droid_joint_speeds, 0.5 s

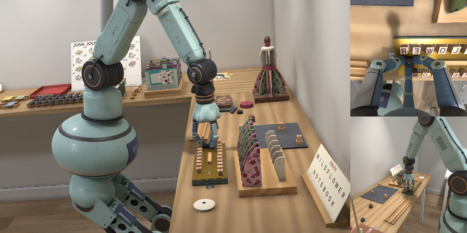R joints 24 23 119 8 30 85, 359 -172 36, 0 1 -100, -44 -90 0, 18, tips 0 -17 146, 16 10 146, -13 7 146. Torso joints 228. Base. Camera 525 -1549 604, -18 93 -31, 98 16 -11

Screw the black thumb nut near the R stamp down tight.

[0.01, 0.00, 0.02, 0.02, -0.02, 0.46, 0.87, 0.000, 0.012, -0.012, -0.015, -0.010, -0.018, 0.015, -0.009, -0.018, 0.000, 0.000, 0.000, 0.000]
